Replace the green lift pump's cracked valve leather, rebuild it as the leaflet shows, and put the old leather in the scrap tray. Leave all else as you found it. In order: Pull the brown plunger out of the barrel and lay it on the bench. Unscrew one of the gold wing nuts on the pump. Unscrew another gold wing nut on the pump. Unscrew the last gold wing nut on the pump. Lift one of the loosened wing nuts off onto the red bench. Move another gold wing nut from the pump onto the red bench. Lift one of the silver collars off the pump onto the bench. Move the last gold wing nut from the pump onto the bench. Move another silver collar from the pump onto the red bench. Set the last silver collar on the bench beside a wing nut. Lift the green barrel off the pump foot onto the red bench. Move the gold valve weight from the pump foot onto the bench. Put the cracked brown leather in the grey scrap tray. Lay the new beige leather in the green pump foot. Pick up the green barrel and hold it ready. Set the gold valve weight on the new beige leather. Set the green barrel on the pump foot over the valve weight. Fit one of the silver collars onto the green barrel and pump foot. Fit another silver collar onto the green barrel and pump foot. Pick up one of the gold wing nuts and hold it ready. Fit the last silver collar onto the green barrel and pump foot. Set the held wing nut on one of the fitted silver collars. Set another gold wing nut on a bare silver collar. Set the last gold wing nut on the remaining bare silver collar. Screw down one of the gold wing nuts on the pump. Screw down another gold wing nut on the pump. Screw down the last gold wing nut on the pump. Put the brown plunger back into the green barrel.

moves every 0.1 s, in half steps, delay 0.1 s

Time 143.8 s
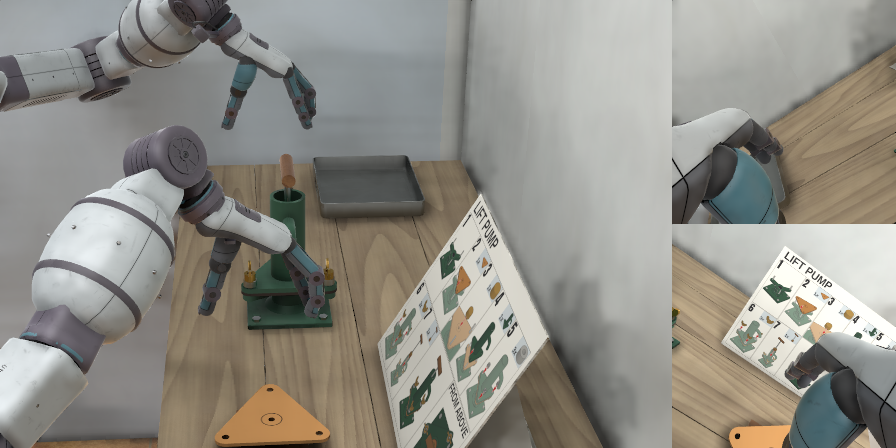C526 R479697587500600501599500511119t521486652i530630654m506630655e404695493 L475681729500600500401500489119t522514652i530370654m506370654e383682804

hold
B498497499
B492491498
B485482496
B479475495
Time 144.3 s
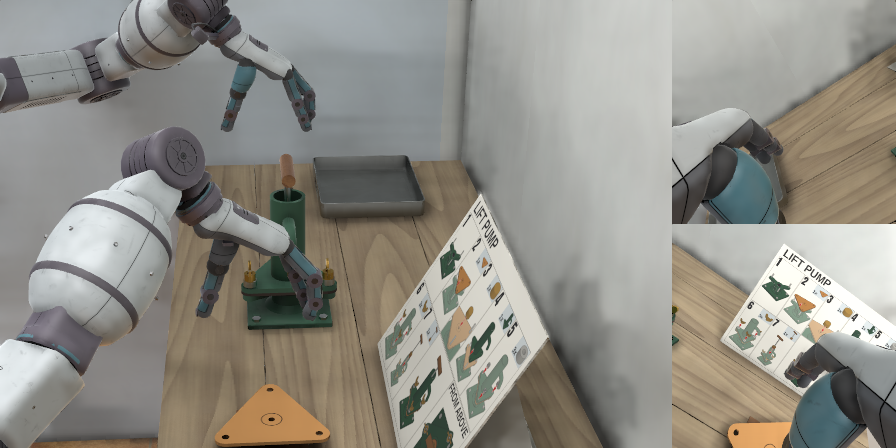C526 R477697583500600500599500510119t521486652i530630654m506630655e400695489 L473682726500600499401500490119t522514652i530370654m506370654e382682799

B476471494
B477471494
B481476495
B487484497
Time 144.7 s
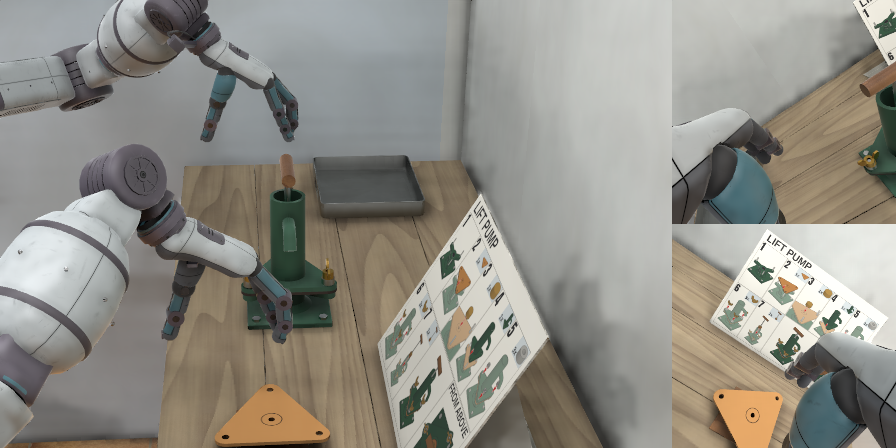C526 R467697567500600501600500509119t521486652i530630654m506630655e390695475 L465681709501600500400501491119t522514652i530370654m506370654e376682786

B494493499
hold
hold
hold
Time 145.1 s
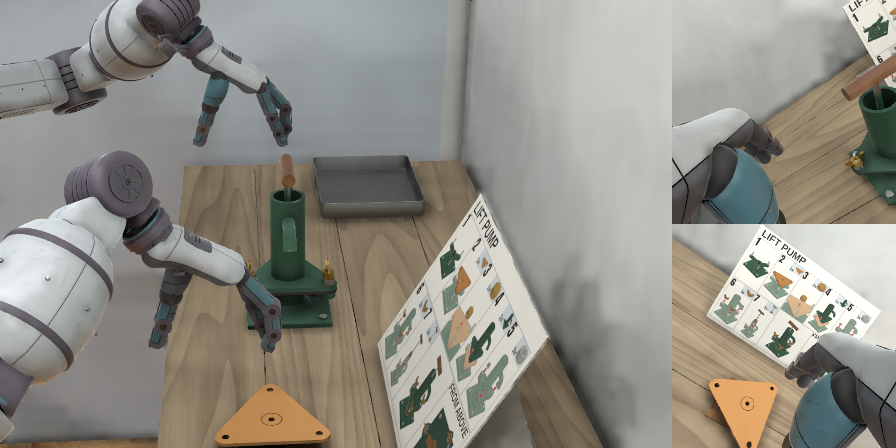C526 R466697565500600501600500509119t521486652i530630654m506630655e388695473 L465681708500600500400500491119t522514652i530370654m506370654e375682784

hold
hold
hold
hold
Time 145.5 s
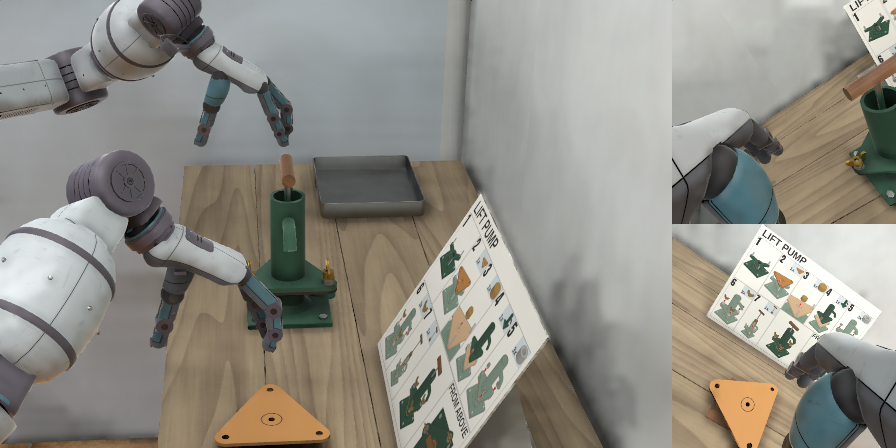C526 R466697565500600501600500508119t521486652i530630654m506630655e388695473 L464681707500600500400500491119t522514652i530370654m506370654e375682784

hold
R499500502
R497500505504500502500
R496502512507500504500e500498500
R495504520512502504500e497494496
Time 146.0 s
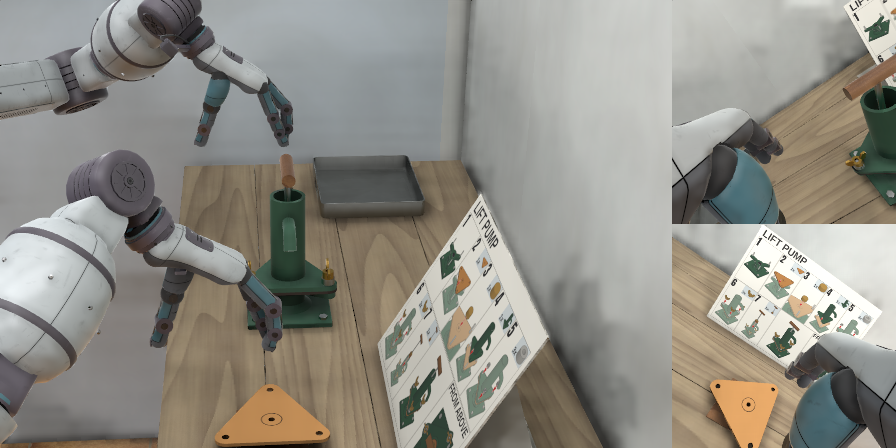C526 R465697566499600503600501508119t521486652i530630654m506630655e388695473 L465681707500600500400500491119t522514652i530370654m506370654e375682784

R491502527515502505500e499496497
R488502534521502508500e498498499
R485502539524502510500e498498499
R482502545527504513500e497496496
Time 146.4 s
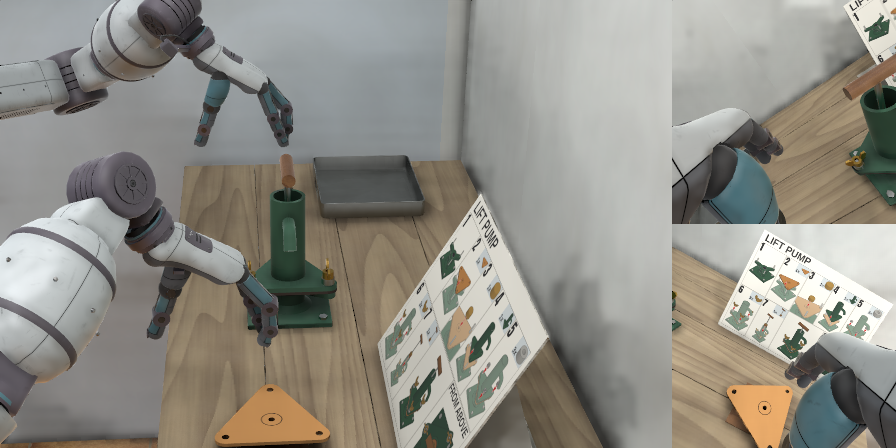C526 R463698573494599514600504507119t521486652i530630654m506630655e388694472 L465681707500600500400500491119t522514652i530370654m506370654e375682784

R480500550531506518500e499496497
R475496555535508520500e497494496
R471492559538508523500e496496496
R466486564542510528500e496494496
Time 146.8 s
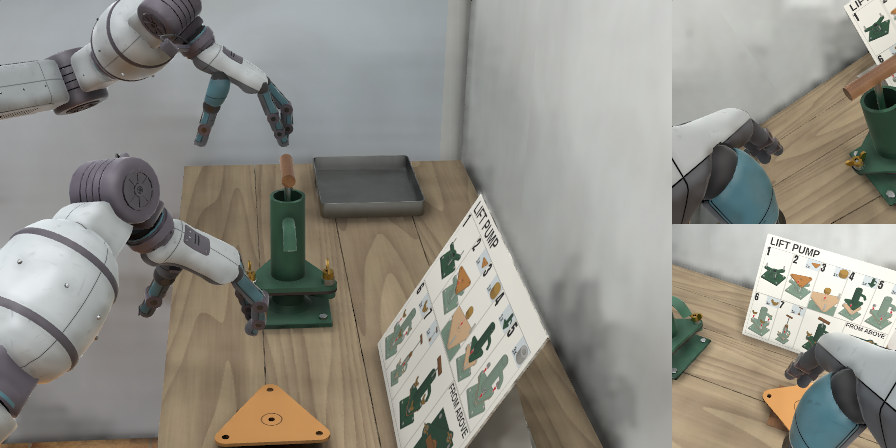C526 R457697584483592536599516505119t521486652i530630654m506630655e388693472 L465681707500600500400500491119t522514652i530370654m506370654e375682784

R465480565545512531500e496494496
R464476565547516537500e496494496
R462468564548518544500e494492495
R460460563549518549500e494492495
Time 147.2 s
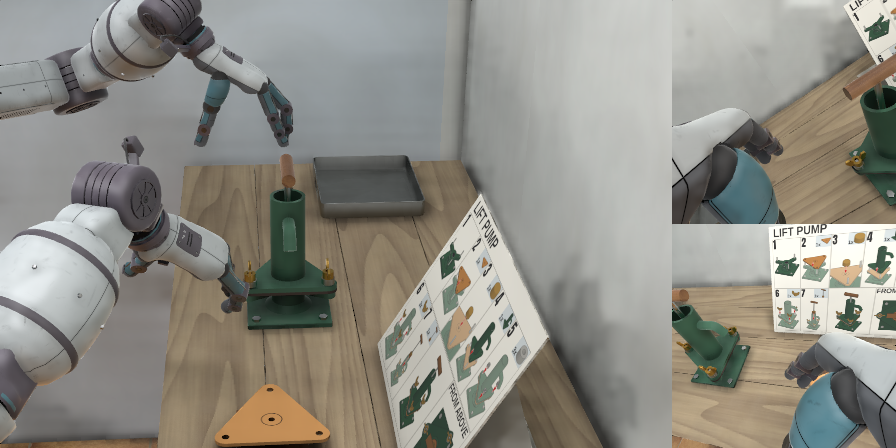C526 R449692599469570564592538504119t521486652i530630654m506630655e388692471 L465681707500600500400500491119t522514652i530370654m506370654e375682784

R464452560551520554500e494492495
R468446556550522561500e496494496
R472438551549524567500e496494496
R478434545549524573500e496490496
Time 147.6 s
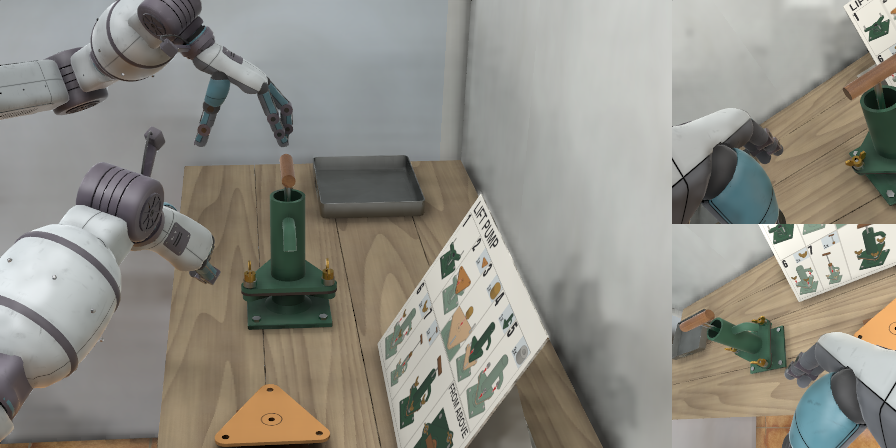C526 R441678614460521589567574512119t521486652i530630654m506630655e387691471 L465681707500600500400500491119t522514652i530370654m506370654e375682784

R487430536548526579500e491490491
R497428528546526588500e493488492
R507430521546524592500e494492495
R518434513544524596500e492494494
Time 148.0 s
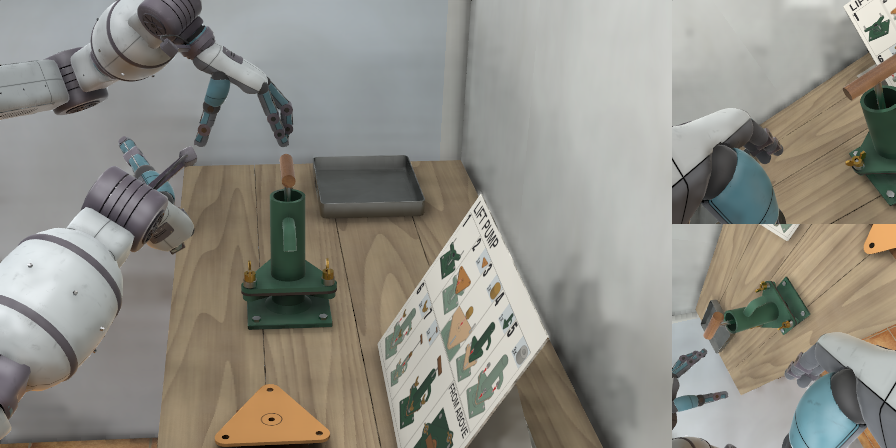C526 R440663620476477594525593529119t521486652i530630654m506630654e386688470 L465681707500600500400500491119t522514652i530370654m506370654e375682784

R529440505541524601500e492492494
R538446499540520605500e496494496
R548456493540518609500e496492496
R555468487541518612500e492494494
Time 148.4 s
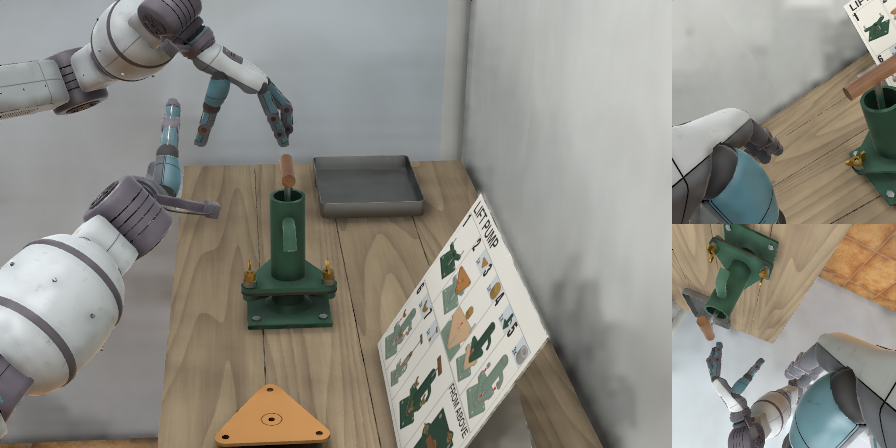C526 R450648620527448581460571558119t521486652i530630654m506630654e385686469 L465681707500600500400500491119t522514652i530370654m506370654e375682784

R560478483541518612500e492490494
R563486482539516611500
R563494480540516609500
R564500478541516603500
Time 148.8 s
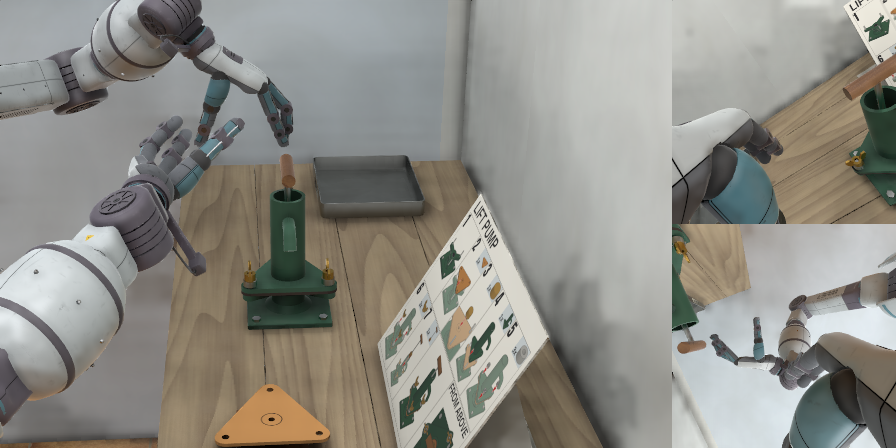C526 R463646617567465565435515575119t521486652i530630654m506630654e384684468 L465681707500600500400500491119t522514652i530370654m506370654e375682784

R564504478541520598500
R560508478538522590500
R553512479533524581500
R544516479528524574500e510488503
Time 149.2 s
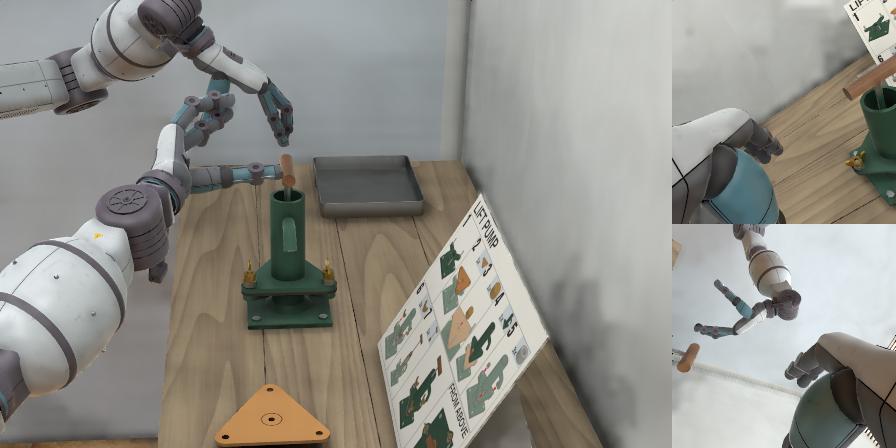C526 R478650611587509548463449577119t521486652i530630654m506630654e386681468 L465681707500600500400500491119t522514652i530370654m506370654e375682784

R534522481523526567500
R523530485516524562500
R513534487511524559500
R504538487507522557500
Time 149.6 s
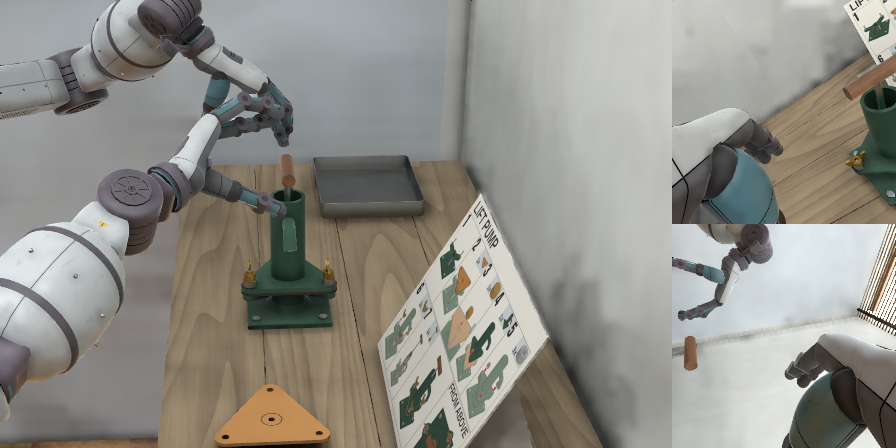C526 R483656607584540537500432573119t521486652i530630654m506630654e388678469 L465681707500600500400500491119t522514652i530370654m506370654e375683784

R495542487506522555500
R487544487504520551500
R479546488500518549500
R472546488498516548500
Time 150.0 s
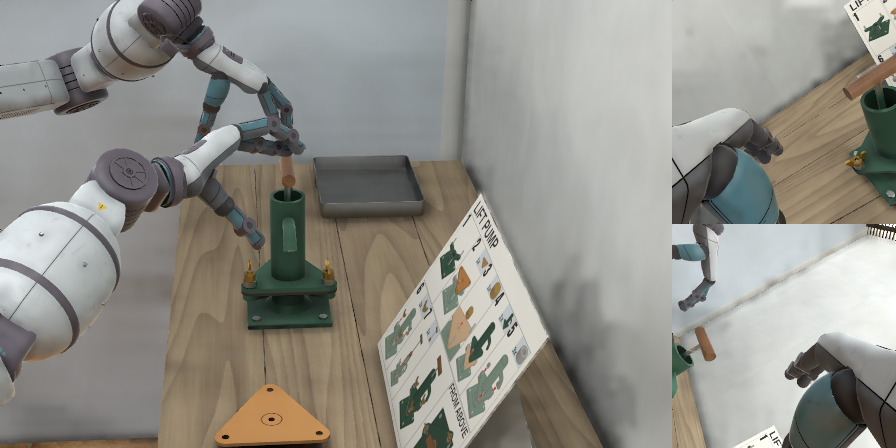C526 R481666604567569528537436567119t521486652i530630654m506630654e390675469 L465681707500600500400500491119t522514652i530370654m506370654e375683784

R468544488497516546500
R464542487495516542500
R462538488494514539500
R460534487493512537500
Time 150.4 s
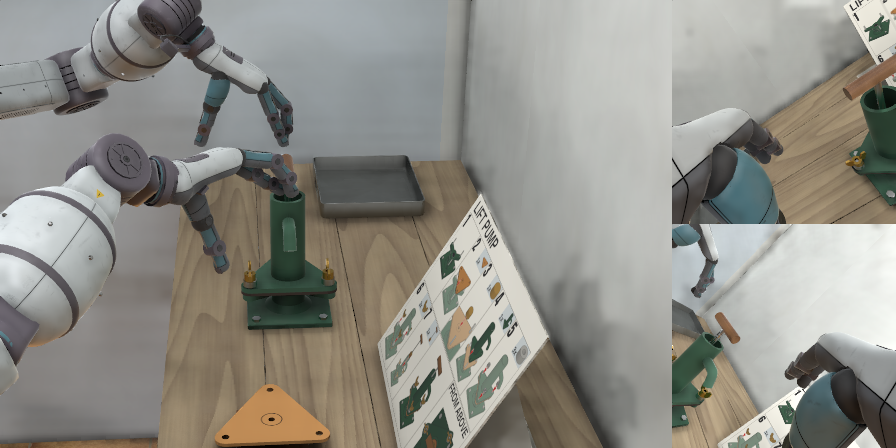C526 R473677601545587520563454563119t521486652i530630654m506630654e392673470 L465681707500600500400500491119t522514652i530370654m506370654e375683784

R460532487492510534500
R462526488492508530500
R463524488493508528500
R465520489493508523500
